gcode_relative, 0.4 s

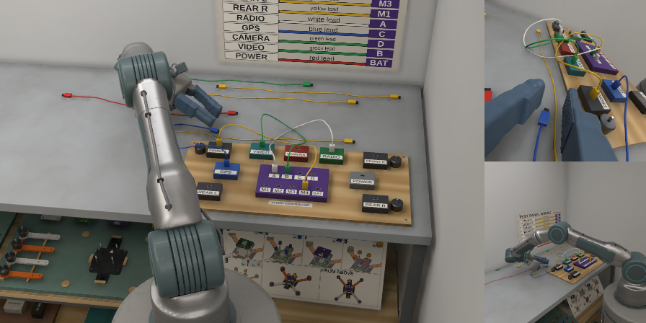R 589 -159 831, -65 -66 -37, -74 67 9, 28. Base. Camera -881 94 1964, 74 -17 -65, -24 -97 -3

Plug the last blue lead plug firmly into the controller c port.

G91 G1 X0.4 Y-0.5 Z-12.7 A-0.3 B0.6 C0.4 S27.8
